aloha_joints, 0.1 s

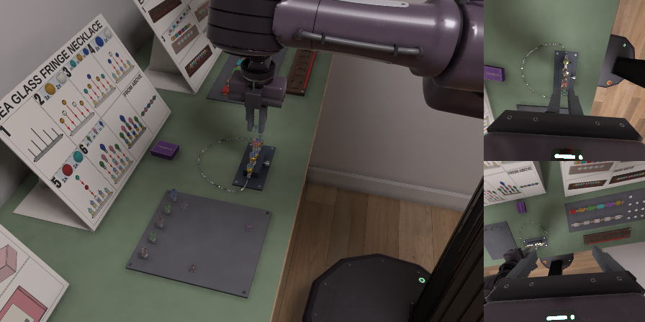R joints 135 22 -129 85 -75 42 144, 539 -166 360, 0 0 -100, 0 -100 0, 110. L joints 97 17 -112 99 -69 3 86, 438 35 118, 0 0 -100, -100 -9 0, 13. Torso joints 781. Camera 206 757 724, 25 -68 -68, -94 -35 1
[1.688, 0.295, -1.950, 1.722, -1.211, 0.057, 1.509, 0.12, 2.357, 0.383, -2.256, 1.489, -1.312, 0.736, 2.521, 1.00, 0.781]

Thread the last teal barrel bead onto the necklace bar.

[1.681, 0.291, -1.954, 1.714, -1.206, 0.052, 1.507, 0.00, 2.356, 0.383, -2.256, 1.489, -1.312, 0.737, 2.520, 1.00, 0.781]
